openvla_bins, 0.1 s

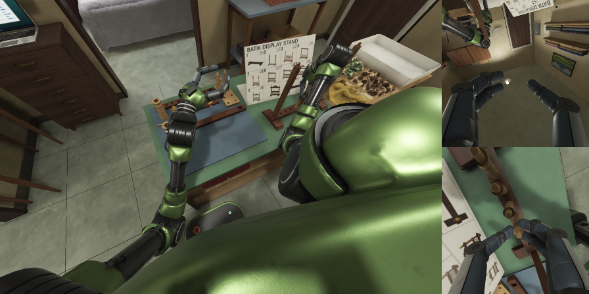R 430 -279 776, 5 52 85, 10 85 -52, 5, tips 0 -10 145, 12 12 146, -12 13 146. L -2 -239 486, 74 -66 10, -67 -74 10, 39, tips 0 29 145, 12 -28 146, -12 -27 146. Base. Head -26 61. Camera 673, 0 -48 -88

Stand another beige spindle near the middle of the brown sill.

128 128 128 128 128 128 12 128 125 129 128 131 129 128 131 129 128 128 128 128 128 128 80 128 128 128 128 128 128 128 128 128 128 128 128 128 128
